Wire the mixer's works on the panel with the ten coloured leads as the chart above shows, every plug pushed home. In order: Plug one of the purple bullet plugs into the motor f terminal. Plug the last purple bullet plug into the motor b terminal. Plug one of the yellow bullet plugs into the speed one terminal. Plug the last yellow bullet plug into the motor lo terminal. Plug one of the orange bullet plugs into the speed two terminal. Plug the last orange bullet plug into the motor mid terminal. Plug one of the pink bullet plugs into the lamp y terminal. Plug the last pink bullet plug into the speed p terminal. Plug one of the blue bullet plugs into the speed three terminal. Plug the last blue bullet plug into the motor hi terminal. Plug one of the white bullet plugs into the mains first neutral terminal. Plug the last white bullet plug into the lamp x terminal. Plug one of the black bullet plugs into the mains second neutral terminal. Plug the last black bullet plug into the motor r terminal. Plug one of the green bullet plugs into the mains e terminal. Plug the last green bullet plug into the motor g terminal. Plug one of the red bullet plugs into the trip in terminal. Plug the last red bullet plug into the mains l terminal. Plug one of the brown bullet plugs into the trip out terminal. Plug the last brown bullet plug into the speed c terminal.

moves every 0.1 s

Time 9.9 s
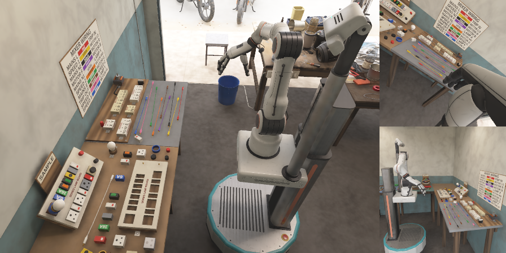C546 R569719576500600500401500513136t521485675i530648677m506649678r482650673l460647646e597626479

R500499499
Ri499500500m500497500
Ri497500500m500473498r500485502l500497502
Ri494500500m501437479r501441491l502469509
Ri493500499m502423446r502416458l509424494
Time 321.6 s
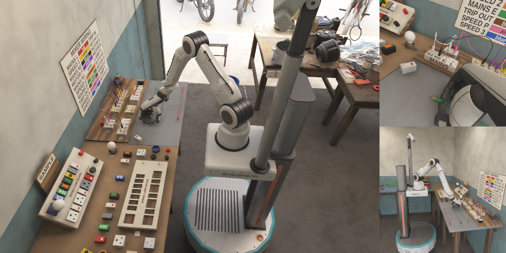C546 R440788539499596471400500501000t525552654i526579656m509562605r486557594l470556584e509643517

R501501499m500500495
R501499499m500500495r500500496l501501496
R501497499i500497499m500500496r500500496l501501496
R501494499m500500496r500501496
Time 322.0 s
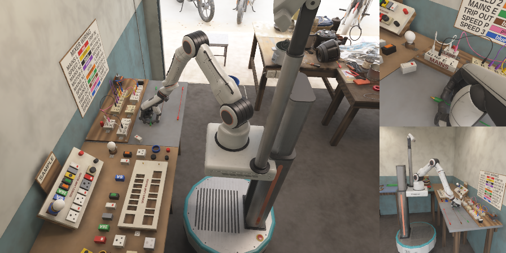C546 R440788539500596471400500501000t525552654i526578656m509562599r486557589l470556580e509643517

R501491499i500498500m500500496r500501496l500501497
R501488499t500501500i500499500m500500496r500501497l500501497
R500486500m500501498r500502498l500501499
R500484500t500502500m500500501r499502500
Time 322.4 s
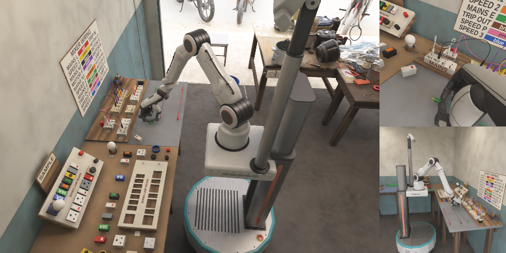C546 R440784539499596471400500501000t525552654i526578656m509562594r486557584l470558576e510640515

R501484499t500502499l500500501
R501490499
hold
hold
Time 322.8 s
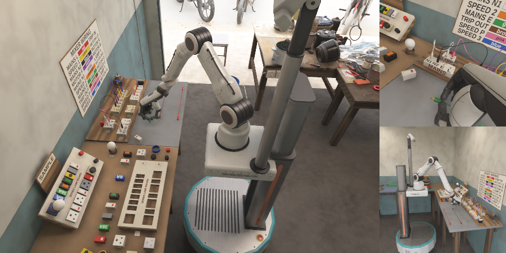C546 R440779539499596471400500501000t524553654i526578656m509562596r485559585l469558577e512638514

Ri500498499m500500501r500500501l501499501
R502493498t501504498i501496498
R503482494t501506497i501494497m500501498r500501498l501500499
R508471485500499500500i501493497m500501496r500501496l501501497
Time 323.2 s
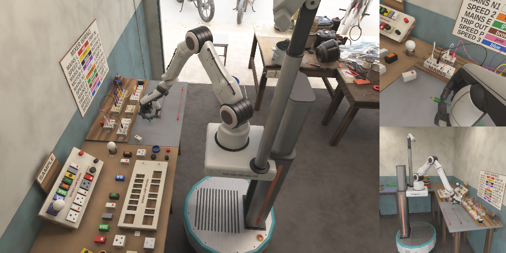C546 R440776538499596471400500501000t525553654i526578656m509562596r486559585l469557577e513635512

R515463472501496500500t501507497
R521459460503492500500t501509496i502491496m500501496r500501497l500501497
R525462453505489500500t501511496i502490495r500501497l500501498
R527465449507485500500t501512495i502489494r500502498l500501498
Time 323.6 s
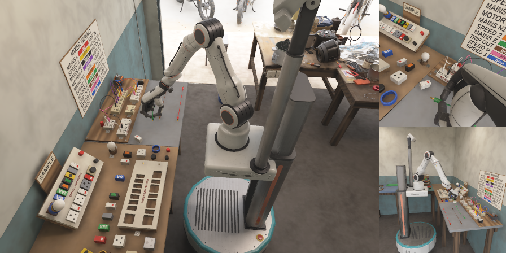C546 R448760523501597476400499491000t525553654i526578657m509564590r486560581l469559573e523620496

R527468447508482501500t501513494i502488493m500500499
R527471447510478502500t502515492i503486492
R526474450512475503500i503485492
R523478456513472505500t502516492
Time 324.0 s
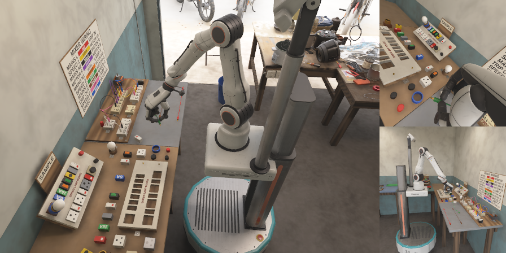C546 R460747501502600494408500461000t525553655i527578657m509564590r486561580l469559572e539609475

R518483465512471507500r499500499
R512489477511472509500
R507493485511472510500
R502497493509472511500
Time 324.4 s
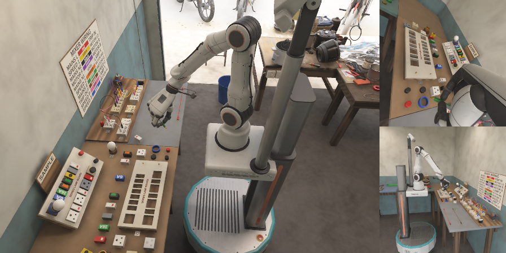C546 R465742491487598513432501426000t525553655i526578657m509563590r485561579l469559572e550607464

R498499500508472512500
R494503507507472514500
R489506513506472515500
R484508520504473515500
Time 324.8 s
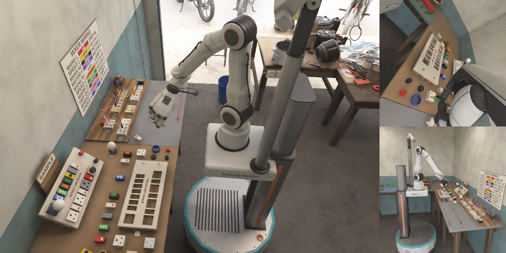C546 R462742492464592515465501406000t525553655i526578657m509563590r485561579l469559572e544608469

R480510527502473516500
R475512532501474516500
R472514533500477514500
R471514533499479513500
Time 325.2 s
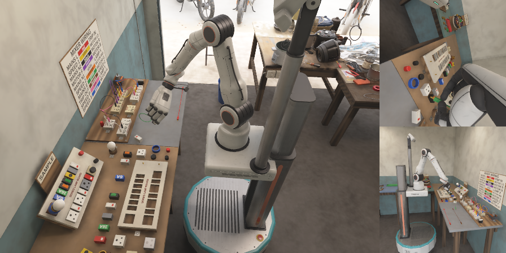C546 R449746505439579495509501400000t525553655i526578657m509563590r485561579l469559572e527616490

R468515534499481512500t502514493i503487492m500501499
R466515535498483511500t501513494i502488493
R464514533498485510500t501514493i502486492
R462514530498487508500t501515492i502485491
